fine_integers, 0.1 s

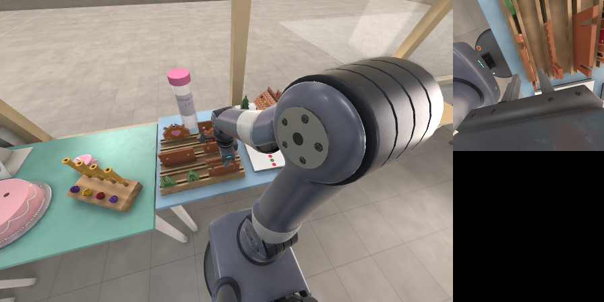R 353 57 138, 0 0 -100, 100 -1 0, 38. Base. Head -14 53. Camera 13 136 668, 58 -15 -80, -24 -97 0
35323,5653,13815,22297,22121,64,3764,0,0,0,-2428,9243

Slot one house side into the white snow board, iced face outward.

35328,5613,13184,22295,22089,81,3764,-1,6,2,-2423,9243
